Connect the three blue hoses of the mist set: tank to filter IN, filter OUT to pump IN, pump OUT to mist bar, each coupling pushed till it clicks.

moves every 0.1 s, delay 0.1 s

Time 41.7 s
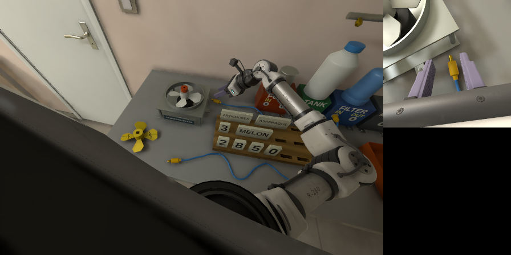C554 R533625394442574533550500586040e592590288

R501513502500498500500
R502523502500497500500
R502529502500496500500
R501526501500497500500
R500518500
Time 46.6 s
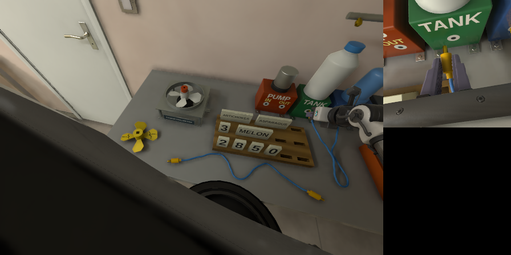C554 R629624357514574565598500478017e598580232

R502509506
hold
hold
hold
hold
R501498502
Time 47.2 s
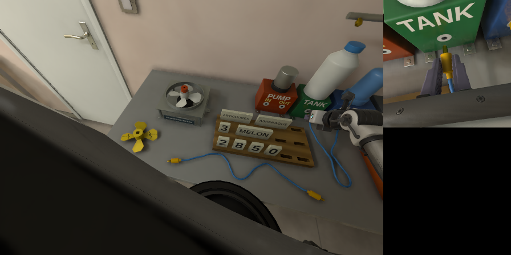C554 R630628359516574565597500476017e598581233

R503498504500501500500
R503498506
R502500506
R502500507
R502500508
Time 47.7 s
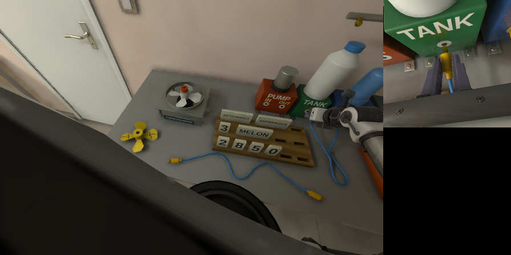C554 R632627362517574565597500475017e599581236

R502500511
R503499512501500500500
R504499512502500499500
R504499512
R503499511503500499500
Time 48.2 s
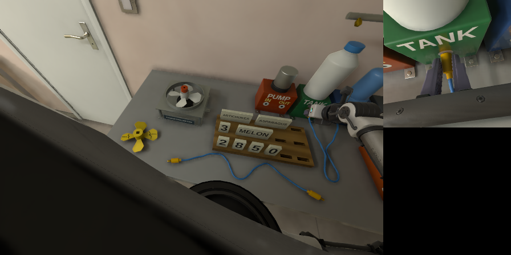C554 R633628366516574565597500475017e599581241

R503498509
hold
hold
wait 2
R501499504501500499500
R501499502500500499500
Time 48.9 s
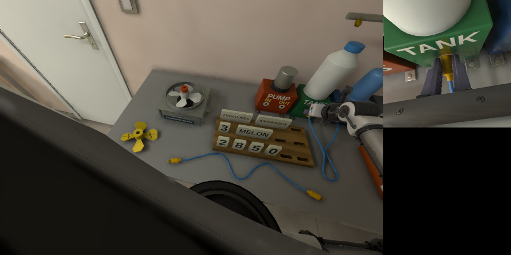C554 R633627367516574565597501475017e600581241

R500499499
R500499498
R499499498
hold
hold
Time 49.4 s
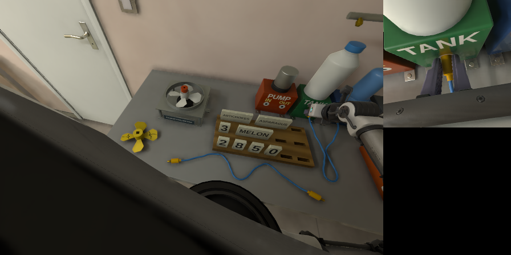C554 R633627366517574565597500475017e599581240

R499499498500500501523
hold
hold
hold
hold
hold
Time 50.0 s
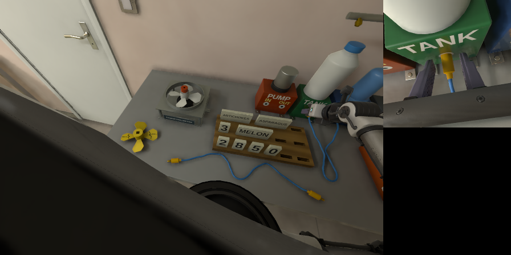C554 R632627366516574565597500475040e599581240

hold
hold
R499495496500501500500
R498490491500503500500
R497486484500509500500
R495486479499514500500
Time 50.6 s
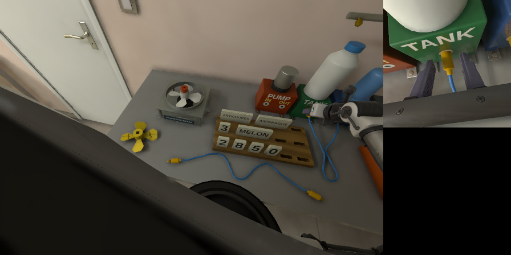C554 R632624362520574564595500470040e599578236

R493489475499517500500
R492493472500519500500
R492496471500520500500
R492498471499519500500
R491500471499519501500
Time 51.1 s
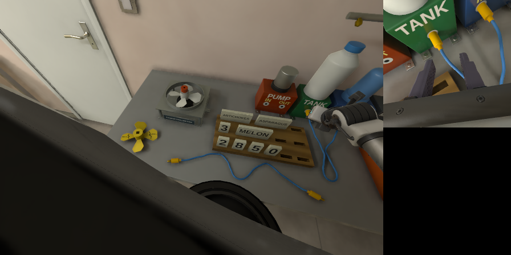C554 R628620348541574554580500440040e596571226

R491501470500520501500
R491502470500520500500
R491503470499519500500
R491503470499519500500
R491503470499520500500
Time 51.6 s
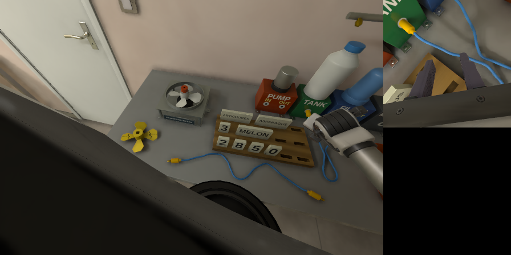C554 R623620332557574536554500416040e594571220

R491503471500520501500
R491503471500519501500
R491502470499519500500
R491502469499519500500
R491502470499520500500
